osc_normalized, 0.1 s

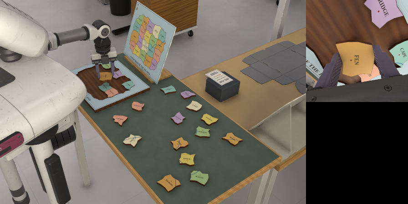R 704 284 70, -1 -1 -100, 83 -55 0, 54. Base. Camera -172 -760 973, 59 51 -62, 65 -76 -1

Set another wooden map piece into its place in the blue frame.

[0.027, 0.168, 0.000, -0.001, 0.004, 0.168, 0.18, 0.000, 0.000, 0.000]
